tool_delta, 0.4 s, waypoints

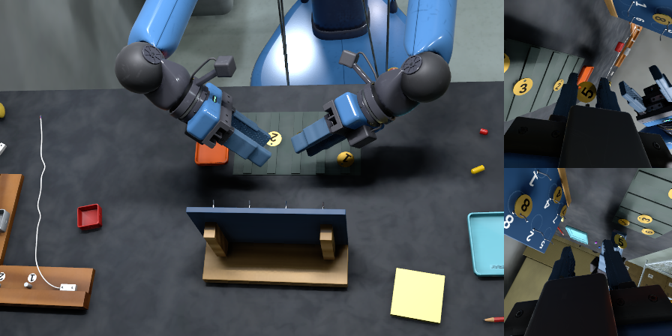R -131 889 460, 70 64 -32, -7 51 86, 42. L -61 944 488, -84 52 -17, -47 -85 -24, 29. Camera 1883, -14 89 43, 99 16 0

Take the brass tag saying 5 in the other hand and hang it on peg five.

R485494504505469559500 L510510481466493442492
